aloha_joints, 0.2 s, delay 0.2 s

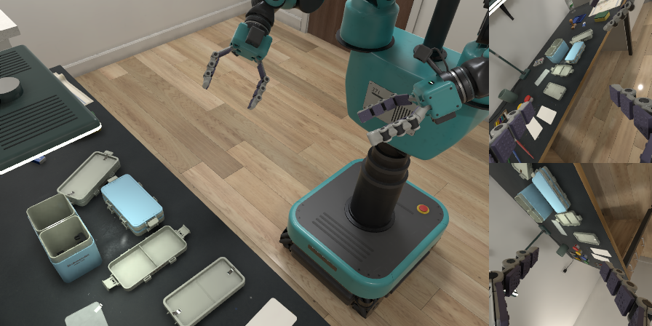R joints 12 22 159 44 46 96, 572 -159 231, 78 35 -52, -59 69 -42, 100. L joints 18 8 155 55 60 86, 484 133 270, 70 -52 -50, -71 -61 -35, 116. Torso joints 148. Camera 1043 426 757, -47 -53 -70, -75 66 0
[0.308, 0.143, 2.706, 0.957, 1.040, 1.499, 1.00, 0.202, 0.388, 2.780, 0.764, 0.809, 1.684, 0.86, 0.148]

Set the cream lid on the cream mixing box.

[0.309, 0.144, 2.707, 0.958, 1.041, 1.498, 1.00, -0.038, 0.479, 2.633, 0.364, 0.738, 1.509, 0.86, 0.147]
